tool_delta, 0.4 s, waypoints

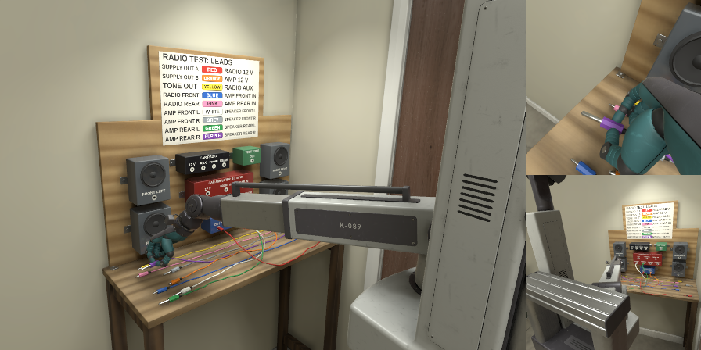R -305 511 919, -19 91 -37, -79 8 61, 0, tips 17 37 104, 19 59 103, 7 32 71, -8 28 65, -17 31 57. Base. Camera 1419, 1 24 97, 100 -2 0

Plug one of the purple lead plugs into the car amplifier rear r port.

R478486426485502526501t504518488i503484488m500500499r499501498l501500501 B500500500
